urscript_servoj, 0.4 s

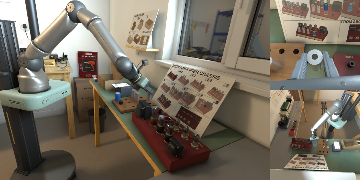R joints -16 42 -23 96 89 47 -116, 695 121 141, 48 57 -67, 76 -65 0, 29. Torso joints 482. Base. Camera 818 -646 411, -24 91 -33, 96 28 6
servoj([-0.2727, 0.7255, -0.3959, 1.6828, 1.5518, 0.8271, -2.0200])
rq_move(188)
set_torso([0.482])
set_base([0.000, 0.000, 0.0000])

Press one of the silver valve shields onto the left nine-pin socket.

servoj([-0.2263, 0.7839, -0.4717, 1.4979, 1.4753, 0.7467, -1.7083])
rq_move(254)
set_base([0.000, 0.000, -0.0002])
